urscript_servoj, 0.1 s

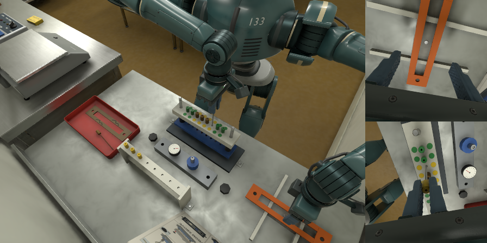R joints 125 8 -107 102 -57 74 5, 350 36 231, -1 0 -100, 98 -19 -1, 11. L joints 106 59 -117 94 -82 75 -68, 479 340 102, 1 -2 -100, 98 -19 1, 79. Torso joints 365. Base. Camera 741 172 730, -49 -32 -81, -47 88 -6
servoj([2.1807, 0.1356, -1.8616, 1.7872, -0.9924, 1.2913, 0.0912]) # right
rq_move(229) # right
servoj([1.8475, 1.0237, -2.0444, 1.6455, -1.4314, 1.3145, -1.1943]) # left
rq_move(72) # left
set_torso([0.365])
set_base([0.000, 0.000, 0.0000])

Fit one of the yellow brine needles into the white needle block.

servoj([2.1358, 0.1202, -1.9047, 1.8177, -1.0518, 1.2259, 0.1234]) # right
rq_move(254) # right
